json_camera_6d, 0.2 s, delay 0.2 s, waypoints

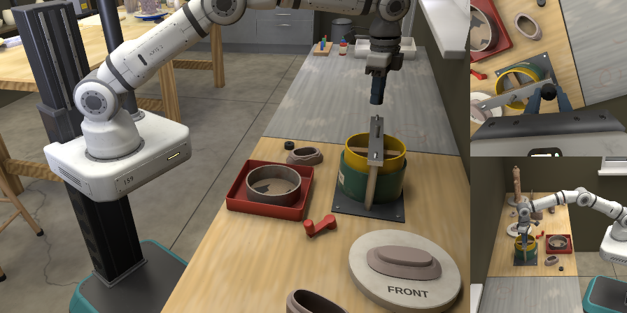R 363 -153 965, 6 86 51, 55 -46 70, 30. Base. Camera 594, -6 -86 -51
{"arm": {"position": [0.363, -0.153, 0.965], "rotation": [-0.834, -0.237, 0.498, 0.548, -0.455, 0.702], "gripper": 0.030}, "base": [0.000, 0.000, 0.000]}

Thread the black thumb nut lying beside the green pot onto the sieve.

{"arm": {"position": [0.368, -0.129, 0.971], "rotation": [-0.967, -0.070, 0.244, 0.245, -0.506, 0.827], "gripper": 0.021}, "base": [0.000, 0.000, 0.000]}
